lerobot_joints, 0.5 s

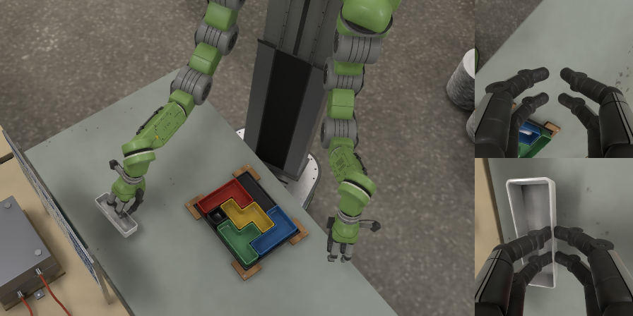R joints -2 14 40 53 138 109 -15, 659 -208 915, 30 -11 -95, -89 32 -32, 0, tips 18 -6 146, 18 6 145, -18 6 145, -18 -6 145. L joints 26 -6 52 82 126 141 -58, 505 399 986, 28 13 -95, 88 35 31, 12, tips 18 15 147, 18 -14 146, -18 -14 147, -18 14 146. Torso joints 743. Base. Camera 1211 336 2512, -47 -18 -86, -47 88 7
{"right_j1.pos": -1.8, "right_j2.pos": 14.2, "right_j3.pos": 40.0, "right_j4.pos": 53.3, "right_j5.pos": 138.2, "right_j6.pos": 109.4, "right_j7.pos": -15.0, "right_grip.pos": 0, "right_thumb_x.pos": 18.4, "right_thumb_y.pos": -6.4, "right_thumb_z.pos": 145.8, "right_index_x.pos": 18.4, "right_index_y.pos": 5.8, "right_index_z.pos": 145.5, "right_middle_x.pos": -18.4, "right_middle_y.pos": 6.2, "right_middle_z.pos": 145.2, "right_ring_x.pos": -18.4, "right_ring_y.pos": -6.1, "right_ring_z.pos": 145.5, "left_j1.pos": 25.7, "left_j2.pos": -6.5, "left_j3.pos": 51.8, "left_j4.pos": 82.2, "left_j5.pos": 125.8, "left_j6.pos": 141.0, "left_j7.pos": -58.1, "left_grip.pos": 10, "left_thumb_x.pos": 18.4, "left_thumb_y.pos": 14.7, "left_thumb_z.pos": 146.9, "left_index_x.pos": 18.4, "left_index_y.pos": -13.7, "left_index_z.pos": 146.2, "left_middle_x.pos": -18.4, "left_middle_y.pos": -14.0, "left_middle_z.pos": 146.7, "left_ring_x.pos": -18.4, "left_ring_y.pos": 13.8, "left_ring_z.pos": 146.3, "t1.pos": 743.2, "forward.pos": 0.0, "left.pos": 0.0, "turn_left.pos": 0.0}

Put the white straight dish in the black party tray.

{"right_j1.pos": -10.5, "right_j2.pos": 3.0, "right_j3.pos": 52.5, "right_j4.pos": 59.7, "right_j5.pos": 126.5, "right_j6.pos": 127.7, "right_j7.pos": -16.9, "right_grip.pos": 0, "right_thumb_x.pos": 18.4, "right_thumb_y.pos": 21.2, "right_thumb_z.pos": 127.7, "right_index_x.pos": 18.4, "right_index_y.pos": -32.2, "right_index_z.pos": 117.3, "right_middle_x.pos": -18.4, "right_middle_y.pos": -29.8, "right_middle_z.pos": 119.2, "right_ring_x.pos": -18.4, "right_ring_y.pos": 31.7, "right_ring_z.pos": 118.5, "left_j1.pos": 25.7, "left_j2.pos": -6.5, "left_j3.pos": 51.8, "left_j4.pos": 82.2, "left_j5.pos": 125.8, "left_j6.pos": 141.0, "left_j7.pos": -58.1, "left_grip.pos": 10, "left_thumb_x.pos": 18.4, "left_thumb_y.pos": 14.7, "left_thumb_z.pos": 147.0, "left_index_x.pos": 18.4, "left_index_y.pos": -14.0, "left_index_z.pos": 146.3, "left_middle_x.pos": -18.4, "left_middle_y.pos": -13.6, "left_middle_z.pos": 146.7, "left_ring_x.pos": -18.4, "left_ring_y.pos": 13.7, "left_ring_z.pos": 146.3, "t1.pos": 743.2, "forward.pos": 0.1, "left.pos": 0.0, "turn_left.pos": 0.0}
